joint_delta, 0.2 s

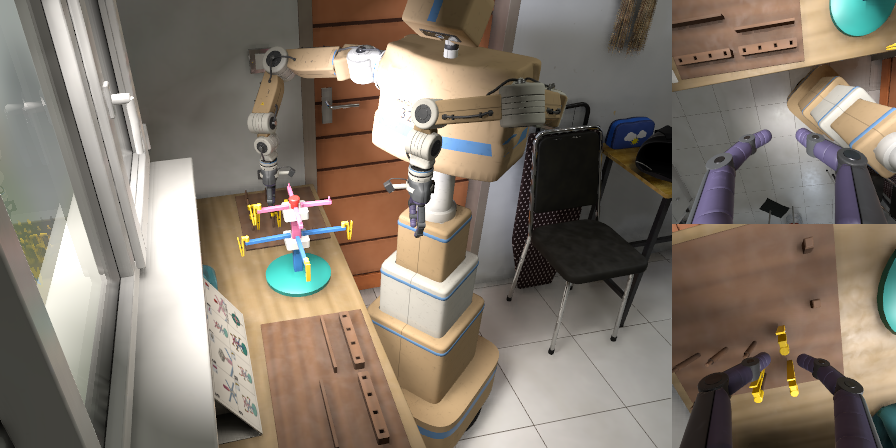R joints 73 79 -121 97 -42 -8 68, 222 -524 106, 0 0 -100, 80 60 0, 30, tips 0 -24 146, 0 23 147. L joints 114 12 -109 105 -70 18 -133, 356 119 350, 0 0 -100, -72 -70 0, 27, tips 0 22 146, 0 -22 147. Torso joints 607. Base. Camera 1419 688 1177, -65 -51 -57, -61 79 -1

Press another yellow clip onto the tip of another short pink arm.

R491492498492511502500500t500500500i500501500 L500500500500500500500501t500500500i500500500 B500500500
